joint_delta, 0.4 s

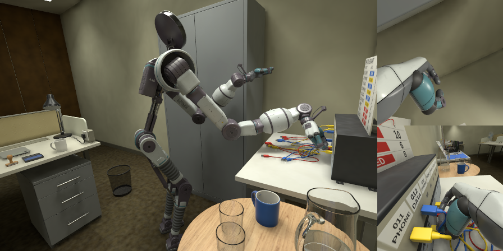R joints 55 10 24 71 -57 -103 132, 675 -687 846, 22 -57 -79, -94 -35 -1, 0, tips 21 44 132, 28 72 137, 9 56 78. L joints 59 -2 -43 108 -22 -49 133, 753 -245 1280, 49 -85 18, -87 -50 0, 7, tips 24 -39 133, 26 -78 135, 9 -54 93. Torso joints 492. Base. Camera -328 -1248 1251, 37 90 -24, 92 -40 -7

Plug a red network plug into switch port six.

R507505499481495506512501t506519490i503479487m500500500 L500499499497499501500499t500499500i500500500m500501500 B500500500
